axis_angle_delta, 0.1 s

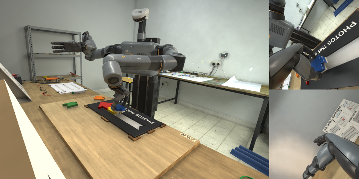R 514 -284 1214, 89 46 -2, 46 -88 -14, 96, tips 17 -13 122, 29 106 124, 6 107 125, -18 107 121. L 533 113 933, -8 -34 -94, 99 -10 -5, 29, tips 17 -13 124, 26 -73 125, 6 -45 63, -14 -43 56. Base. Camera 1140 483 1209, -88 -41 -26, -44 90 6

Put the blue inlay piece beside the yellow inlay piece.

right position: 0.0 0.0 0.0
left position: -0.5 1.4 -0.6; rotation: 0.11 -0.01 -0.99 4.5; gripper: 1.4; thumb: 0.3 -1.5 -0.1; index: -0.1 1.5 -0.3; middle: 0.0 0.0 0.0; ring: 0.0 0.0 0.0
base: 0.0 0.0 0.0
